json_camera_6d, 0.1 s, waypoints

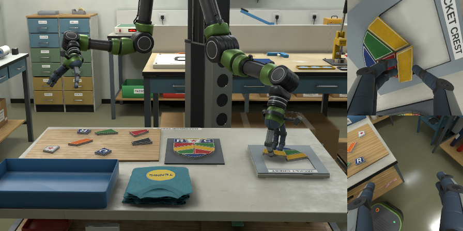R -487 -140 2098, -30 89 -35, -87 -11 48, 126, tips 0 -75 146, 12 74 147, -12 74 147. L 332 114 1567, 5 94 34, -55 31 -77, 30, tips 0 23 145, 12 -25 147, -12 -22 146. Base. Camera 1435, 0 -96 -27
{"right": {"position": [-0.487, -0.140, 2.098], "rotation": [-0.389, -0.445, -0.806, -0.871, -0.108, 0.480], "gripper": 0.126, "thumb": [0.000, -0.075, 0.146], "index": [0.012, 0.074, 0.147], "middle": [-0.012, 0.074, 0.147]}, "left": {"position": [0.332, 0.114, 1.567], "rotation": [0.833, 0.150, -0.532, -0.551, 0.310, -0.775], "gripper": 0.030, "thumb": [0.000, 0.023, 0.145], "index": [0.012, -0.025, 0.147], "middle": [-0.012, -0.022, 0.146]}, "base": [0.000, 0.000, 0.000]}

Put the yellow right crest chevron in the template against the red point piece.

{"right": {"position": [-0.487, -0.139, 2.098], "rotation": [-0.397, -0.445, -0.803, -0.865, -0.111, 0.489], "gripper": 0.126, "thumb": [0.000, -0.075, 0.146], "index": [0.012, 0.074, 0.147], "middle": [-0.012, 0.074, 0.147]}, "left": {"position": [0.334, 0.122, 1.570], "rotation": [0.839, 0.141, -0.525, -0.541, 0.304, -0.784], "gripper": 0.016, "thumb": [0.000, 0.017, 0.143], "index": [0.012, -0.018, 0.145], "middle": [-0.012, -0.018, 0.145]}, "base": [0.000, 0.000, -0.001]}
